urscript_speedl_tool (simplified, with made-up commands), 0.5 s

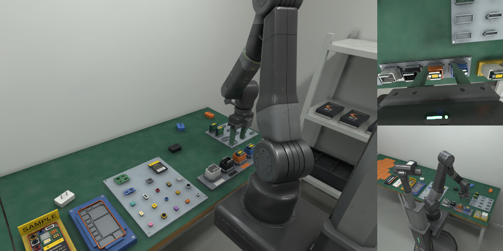R 244 543 885, 0 100 0, 75 0 67, 61. Base. Camera 643, 3 48 87, 100 -6 0

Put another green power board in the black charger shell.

speedl(in_tool([0.212, 0.107, 0.012, 0.00, 0.00, 0.00]), a=5)
rq_move(115)
set_base([0.000, 0.000, 0.000])
